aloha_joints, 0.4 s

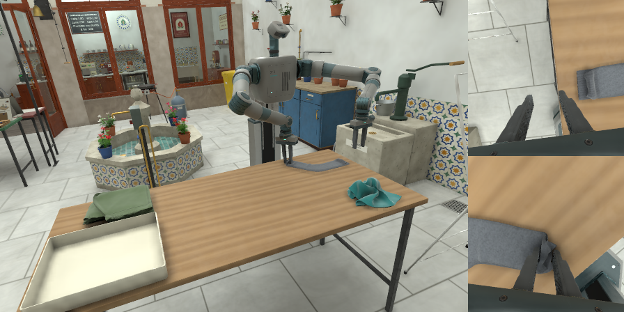R joints 79 30 -122 123 -126 64 -19, 426 -117 15, 7 5 -100, -83 -55 -8, 26. L joints 80 46 -103 101 79 -72 57, 591 276 93, 0 0 -100, 0 -100 0, 50. Torso joints 787. Base. Camera 1775 -960 728, -87 31 -39, 37 93 -7
[1.405, 0.803, -1.791, 1.756, 1.380, -1.256, 0.996, 0.39, 1.376, 0.516, -2.136, 2.141, -2.201, 1.110, -0.324, 0.21, 0.787, 0.000, 0.000, 0.000]

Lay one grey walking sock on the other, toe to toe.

[1.405, 0.803, -1.791, 1.755, 1.381, -1.256, 0.996, 0.39, 1.377, 0.508, -2.132, 2.125, -2.189, 1.105, -0.334, 0.15, 0.787, 0.000, 0.000, 0.000]
